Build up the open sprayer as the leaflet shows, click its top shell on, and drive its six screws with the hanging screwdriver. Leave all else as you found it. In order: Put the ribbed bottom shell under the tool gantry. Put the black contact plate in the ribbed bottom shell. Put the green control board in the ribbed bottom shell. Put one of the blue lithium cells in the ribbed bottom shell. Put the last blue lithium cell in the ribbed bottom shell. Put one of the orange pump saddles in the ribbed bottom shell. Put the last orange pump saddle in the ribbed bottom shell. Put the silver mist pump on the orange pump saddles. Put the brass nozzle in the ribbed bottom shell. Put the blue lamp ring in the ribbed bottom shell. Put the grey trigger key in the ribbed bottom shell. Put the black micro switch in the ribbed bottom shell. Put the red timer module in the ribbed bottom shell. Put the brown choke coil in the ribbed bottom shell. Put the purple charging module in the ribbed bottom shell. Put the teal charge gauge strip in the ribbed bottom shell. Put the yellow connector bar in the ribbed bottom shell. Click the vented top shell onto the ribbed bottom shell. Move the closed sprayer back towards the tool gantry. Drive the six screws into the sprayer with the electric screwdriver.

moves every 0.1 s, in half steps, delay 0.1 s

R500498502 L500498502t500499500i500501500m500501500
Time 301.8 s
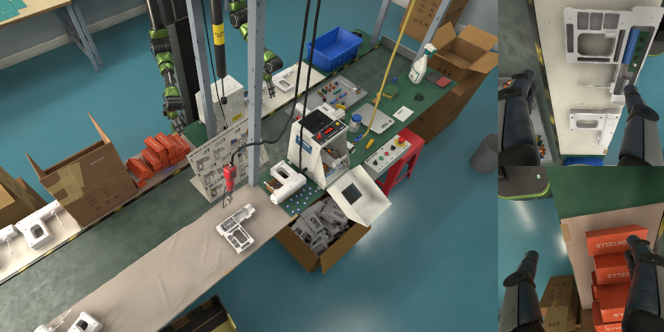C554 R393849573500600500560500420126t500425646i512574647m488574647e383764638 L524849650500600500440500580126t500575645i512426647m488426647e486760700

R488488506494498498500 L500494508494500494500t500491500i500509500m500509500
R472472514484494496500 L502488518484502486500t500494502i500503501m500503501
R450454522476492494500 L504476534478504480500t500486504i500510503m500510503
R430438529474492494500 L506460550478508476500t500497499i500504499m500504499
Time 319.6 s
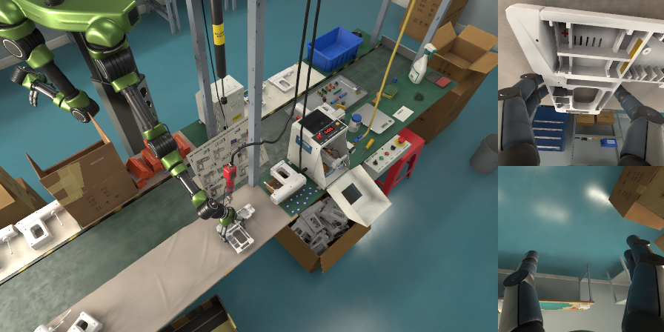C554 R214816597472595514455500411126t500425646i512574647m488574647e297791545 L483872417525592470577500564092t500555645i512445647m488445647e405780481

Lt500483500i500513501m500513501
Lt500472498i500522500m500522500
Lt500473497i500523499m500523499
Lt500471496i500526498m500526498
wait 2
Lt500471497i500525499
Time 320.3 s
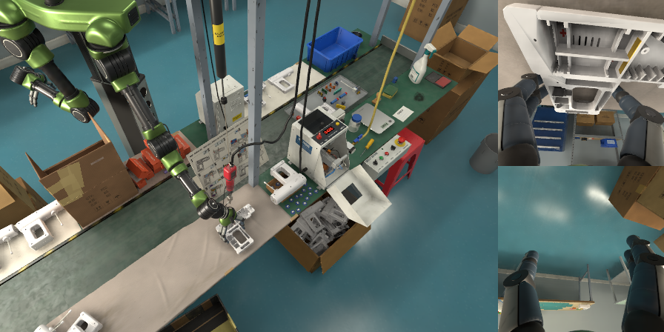C554 R214816597472595514455500411126t500425646i512574647m488574647e297791545 L483872417525592470577500564087t500551645i512447647m488447647e405780481

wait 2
L494478498
L486458490
L464440470
L444434454498502500500
L430432441
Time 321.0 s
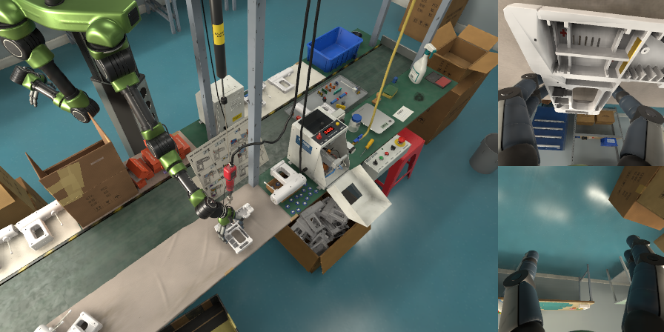C554 R214816597472595514455500411126t500425646i512574647m488574647e297791545 L480865414525592470577500564087t500551645i512447647m488447647e399784483

L424434437498504500500
L420436437498504498500
L420434441498504498500
L420428451498504498500
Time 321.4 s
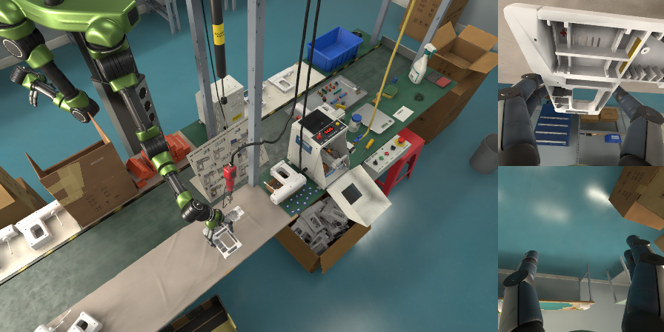C554 R214816597472595514455500411126t500425646i512574647m488574647e297791545 L468855405525592469578500563087t500551645i512447647m488447647e394785482

L420420467498506500500
L422414493498506500500
L428410515498506500500
L438410542498506498500
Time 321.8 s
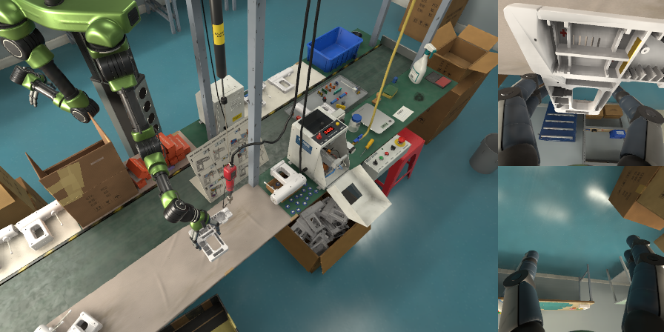C554 R214816597472595514455500411126t500425646i512574647m488574647e297791545 L454842398525591467580500560087t500551645i512447647m488447647e387788483

L450414564498504498500
L457418578496504498500
L463422586498504498500
L465422590498506498500
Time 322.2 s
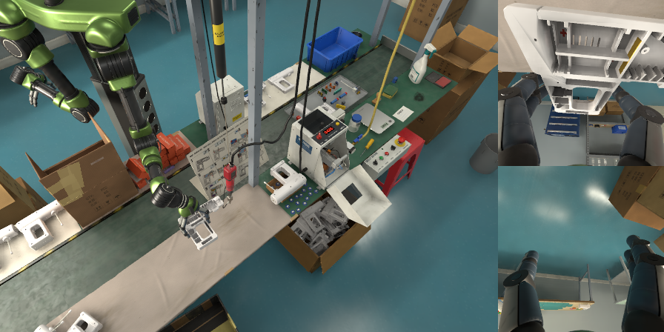C554 R214816597472595514455500411126t500425646i512574647m488574647e297791545 L444827407525590464581500558087t500551645i512447647m488447647e381793494

L467422590
L467424590498504498500
L467424590498504498500
L467424590
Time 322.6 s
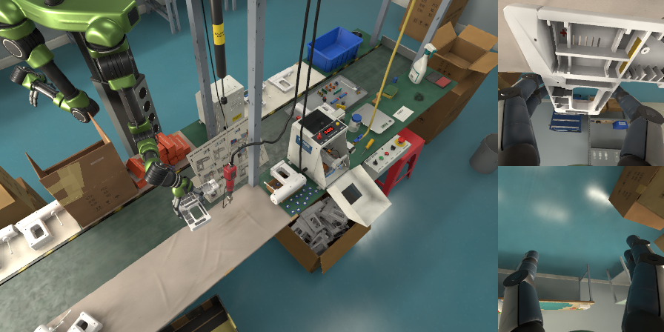C554 R214816597472595514455500411126t500425646i512574647m488574647e297791545 L438813422525589462583500556087t500551645i512447647m488447647e376796505

L467424590500504500500
L469426586500504500500
L471430582498504498500
L475440570
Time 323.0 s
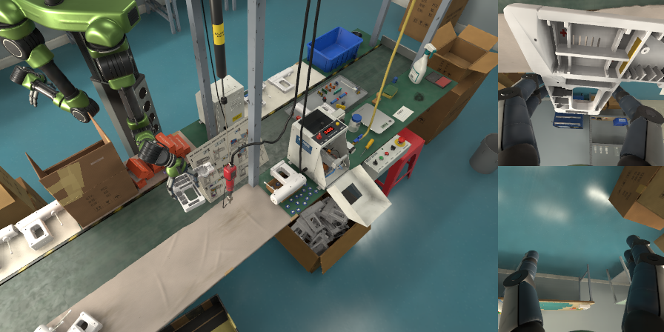C554 R214816597472595514455500411126t500425646i512574647m488574647e297791545 L433800437524589461585500553087t500551645i512447647m488447647e372798514

L480454558
L488470536
R500500500
hold
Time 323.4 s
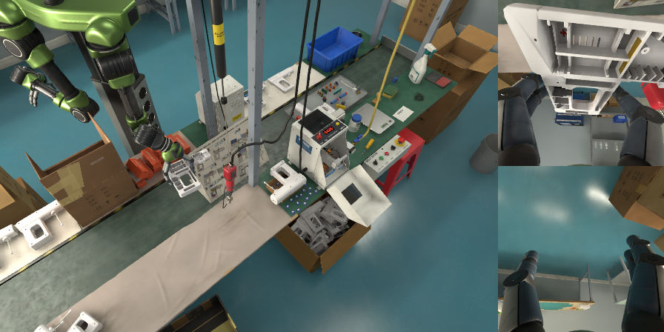C554 R214816597472595514455500411126t500425646i512574647m488574647e297791545 L429791448525588460585500553087t500551645i512447647m488447647e370798519

hold
hold
hold
hold
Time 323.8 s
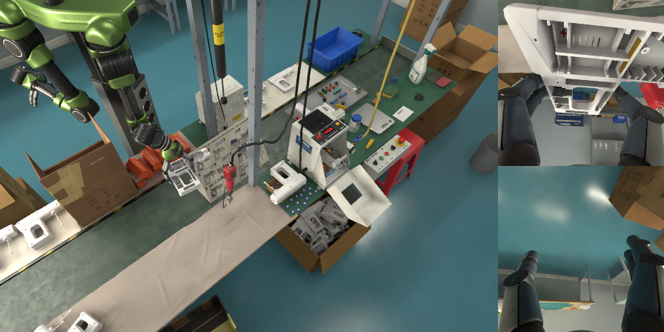C554 R214816597472595514455500411126t500425646i512574647m488574647e297791545 L429791448525588460585500553087t500551645i512447647m488447647e370798519

B499499500
B496495501
B491491502
B486486502
B481481503
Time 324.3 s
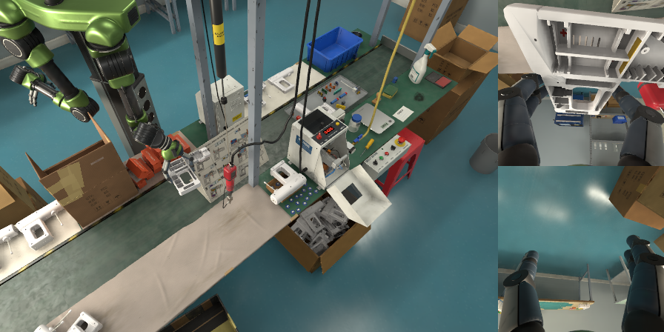C554 R212816599472595514456500410126t500425646i512574647m488574647e295791549 L428791451525588460585500553087t500551645i512447647m488447647e368798523

B477476504
B473472505
B469468506
B465464507
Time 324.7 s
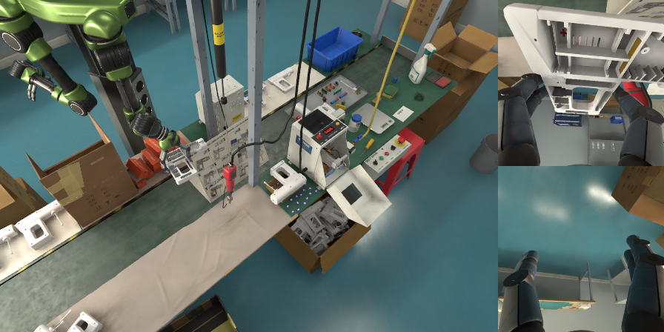C554 R206816610472595513456500410126t500425646i512574647m488574647e290791559 L423791464525588460584500554087t500551645i512447647m488447647e363798534

B462461507
B460458508
B457455508
B454452509
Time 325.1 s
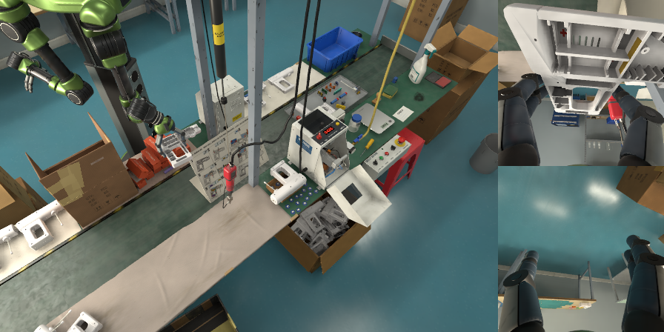C554 R192816630472595513459500409126t500425646i512574647m488574647e276791585 L413791490526588461583500556087t500551645i512447647m488447647e349798562

B452450509
B451449509
B450448509
B450447510
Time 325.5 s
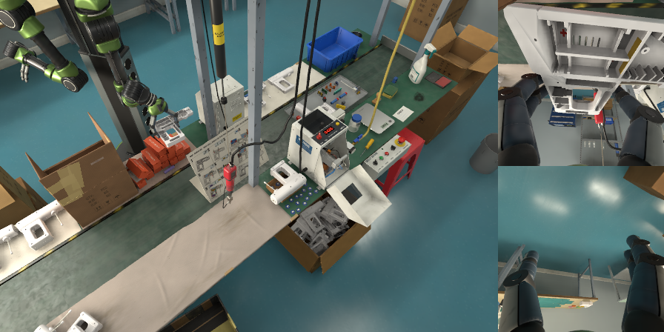C554 R178816651471595512461500408126t500425646i512574647m488574647e265791604 L402791516527588462582500558087t500551645i512447647m488447647e339798583

B449447510
B450448510
B451449509
B452450509
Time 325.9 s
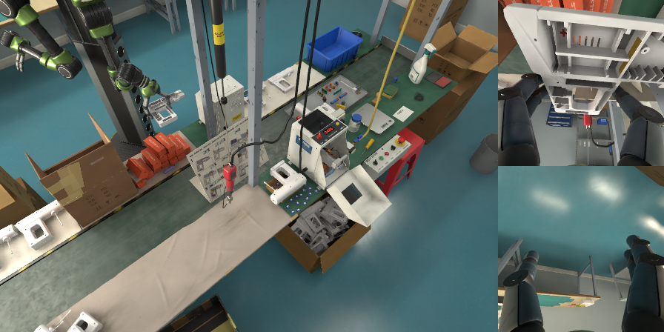C554 R161816674471595511464500407126t500425646i512574647m488574647e249791630 L389791546528588462580500560087t500551645i512447647m488447647e324798611

B453451509
B455453509
B458456508
B461460507
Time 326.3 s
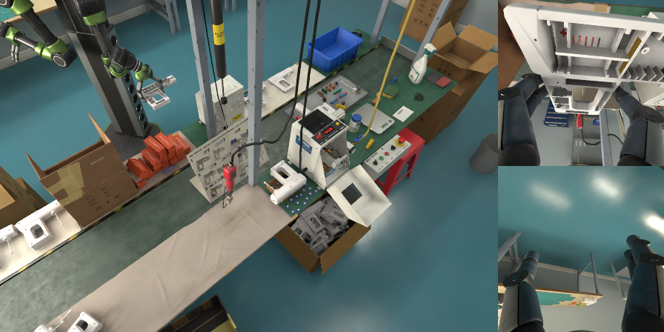C554 R144816696471595510466500406126t500425646i512574647m488574647e233791654 L375791574529588463578500562087t500551645i512447647m488447647e308798637

B464463507
B468466506
B472470505
B475475505
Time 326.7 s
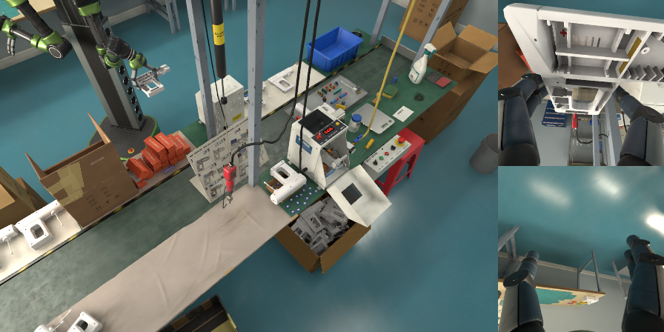C554 R129816714471595509468499405126t500425646i512574647m488574647e218791676 L363791598530588464577500564087t500551645i512447647m488447647e294798661

B479480504
B484484503
B489488502
B494493501
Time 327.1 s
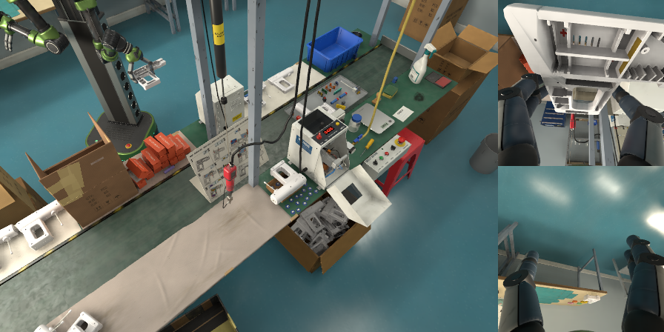C554 R123816722471595509469499405126t500425646i512574647m488574647e213791683 L358790608531588464576500565087t500551645i512447647m488447647e289798669

B497500502
B496509507
B490520515
B483531524
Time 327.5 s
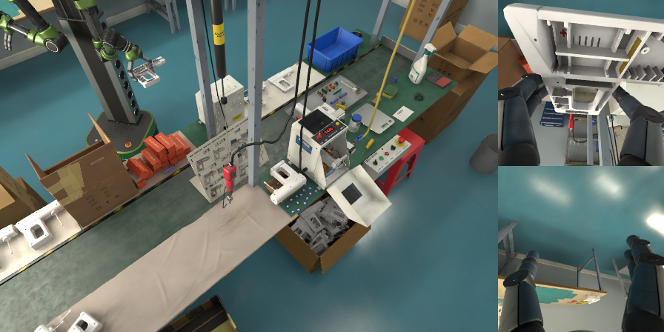C554 R122816723471595509470500404126t500425646i512574647m488574647e214791685 L358790611531588464575500566087t500551645i512447647m488447647e290798671

B477541532
B473548538
B470553541
B468555543
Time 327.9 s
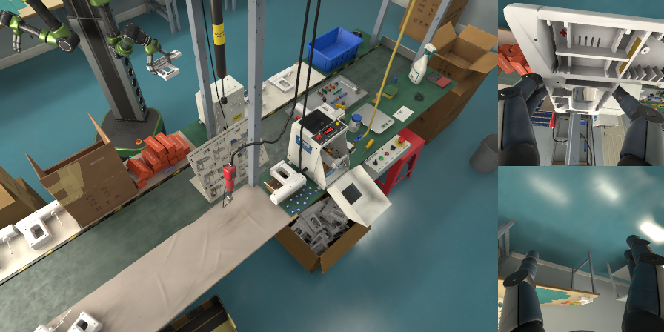C554 R139816719470595506479500402126t500425646i512574647m488574647e233791689 L385791629534588467569500572087t500551645i512447647m488447647e310798683

B468554543
B471551541
B474545536
B479538530
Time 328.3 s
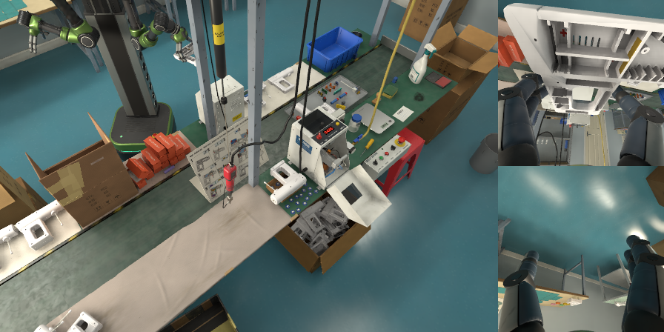C554 R163816717469595502492500400126t500425646i512574647m488574647e260791699 L418791659538588472559500580087t500551645i512447647m488447647e337798702

B484528523
B491517514
B497507505
B502507503
